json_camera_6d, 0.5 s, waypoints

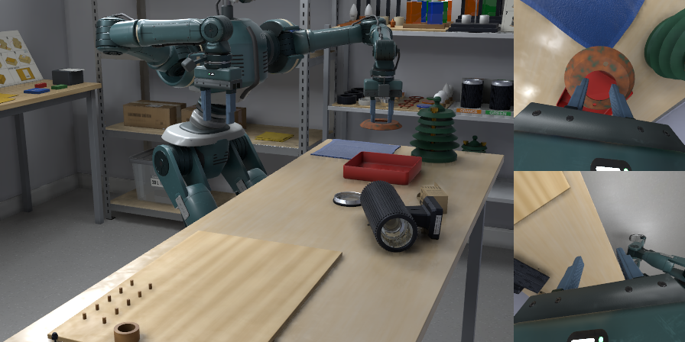R -92 -130 1684, 0 96 26, -81 -15 57, 61. L 378 -157 2126, 0 96 28, 100 2 -8, 39. Base. Camera 1311, -1 -96 -27
{"right": {"position": [-0.092, -0.130, 1.684], "rotation": [-0.587, 0.215, -0.780, -0.809, -0.153, 0.567], "gripper": 0.061}, "left": {"position": [0.378, -0.157, 2.126], "rotation": [0.084, -0.275, 0.958, 0.996, 0.024, -0.081], "gripper": 0.039}, "base": [0.000, 0.000, 0.000]}

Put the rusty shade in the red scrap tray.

{"right": {"position": [-0.092, -0.130, 1.683], "rotation": [-0.587, 0.216, -0.780, -0.809, -0.153, 0.567], "gripper": 0.061}, "left": {"position": [0.375, -0.130, 2.028], "rotation": [0.084, -0.270, 0.959, 0.996, 0.021, -0.081], "gripper": 0.043}, "base": [0.000, 0.000, 0.000]}
